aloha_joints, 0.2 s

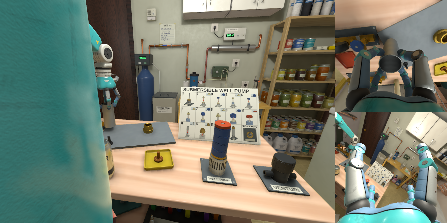R joints 75 13 -2 122 64 -84 125, 369 15 599, 31 95 -7, 91 -32 -25, 126, tips 0 -73 123, 72 0 123, 0 72 123, -72 0 123. L joints 15 119 -68 85 -45 49 -39, 197 734 132, -1 0 -100, 100 1 -1, 42, tips 0 26 123, 28 0 123, 0 -29 123, -27 0 123. Torso joints 432. Base. Head 60 19. Camera 124 81 309, 48 82 -33, 86 -51 0
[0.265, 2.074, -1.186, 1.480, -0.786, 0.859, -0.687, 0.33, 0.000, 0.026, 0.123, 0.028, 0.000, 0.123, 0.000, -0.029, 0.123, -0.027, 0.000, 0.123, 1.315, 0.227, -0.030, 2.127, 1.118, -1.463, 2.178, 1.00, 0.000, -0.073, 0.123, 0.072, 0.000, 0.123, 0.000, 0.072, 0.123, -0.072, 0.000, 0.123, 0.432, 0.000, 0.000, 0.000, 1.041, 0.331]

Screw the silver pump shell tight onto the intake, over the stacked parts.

[0.263, 2.157, -1.107, 1.607, -0.836, 0.874, -0.476, 0.22, 0.000, 0.006, 0.114, 0.001, 0.000, 0.110, 0.000, -0.002, 0.110, -0.003, 0.000, 0.111, 1.314, 0.228, -0.029, 2.128, 1.119, -1.464, 2.178, 1.00, 0.000, -0.073, 0.123, 0.072, 0.000, 0.123, 0.000, 0.072, 0.123, -0.072, 0.000, 0.123, 0.432, 0.000, 0.000, 0.000, 1.041, 0.331]
